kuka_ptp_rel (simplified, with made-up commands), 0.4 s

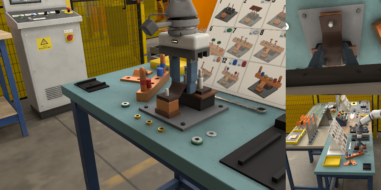R joints 33 43 82 0 55 -44, 586 -340 912, 0 0 -100, -19 98 0, 38. Torso joints 480. Base. Camera 253 -817 1120, 40 84 -36, 89 -45 -6

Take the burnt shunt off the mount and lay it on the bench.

PTP_REL {A1 0.04, A2 -2.28, A3 -1.22, A4 0.01, A5 3.48, A6 -0.05}
GRIP(0.0)
